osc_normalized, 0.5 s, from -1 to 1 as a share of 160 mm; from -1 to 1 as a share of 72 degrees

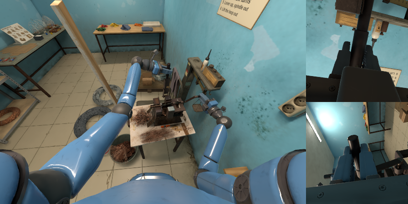R 606 -340 370, 96 28 -5, -5 -1 -100, 15. L 723 -112 498, 14 -93 -34, 99 16 -4, 26. Base. Head 0 50. Camera 106 1 907, 64 0 -77, 0 -100 0

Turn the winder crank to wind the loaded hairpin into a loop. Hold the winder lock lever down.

[0.041, -0.163, 0.005, 0.000, 0.000, 0.000, 1.00, 0.097, 0.022, -0.020, -0.010, 0.058, 0.000, 0.03, 0.000, 0.000, 0.000, 0.000, 0.000]
